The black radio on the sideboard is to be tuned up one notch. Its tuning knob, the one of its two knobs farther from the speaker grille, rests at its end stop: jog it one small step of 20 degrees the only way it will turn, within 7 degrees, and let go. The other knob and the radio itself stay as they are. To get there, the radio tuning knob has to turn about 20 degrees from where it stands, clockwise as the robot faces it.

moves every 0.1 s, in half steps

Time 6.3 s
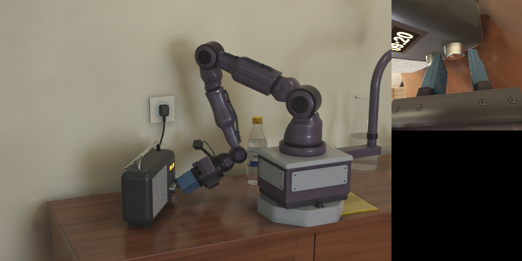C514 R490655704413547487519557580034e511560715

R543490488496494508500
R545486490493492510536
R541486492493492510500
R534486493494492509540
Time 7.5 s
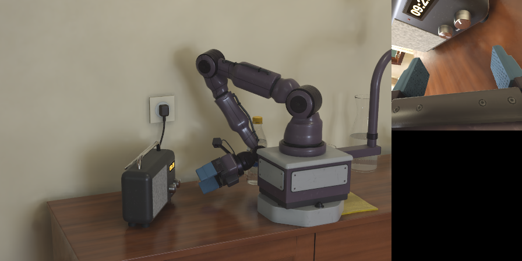C514 R503651701410538477507563577094e512566721

hold
hold
hold
hold
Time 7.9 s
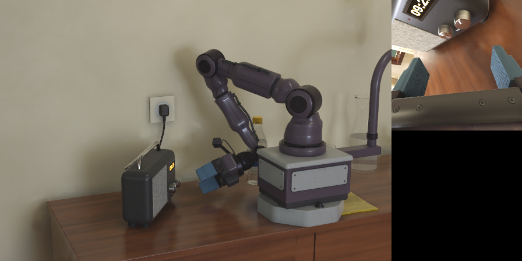C514 R503651701410538477507563577094e512566721

done
